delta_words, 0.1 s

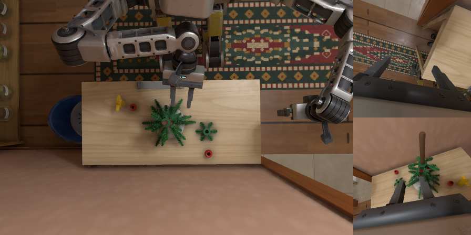R -8 821 54, -8 67 -74, -99 0 11, 37. L 379 914 29, 0 100 0, -100 0 -7, 110. Camera 1836, -3 100 1, 100 3 0

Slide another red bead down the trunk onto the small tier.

R right 44 down 20 near 7 cw 4 L right 0 tipaway 0
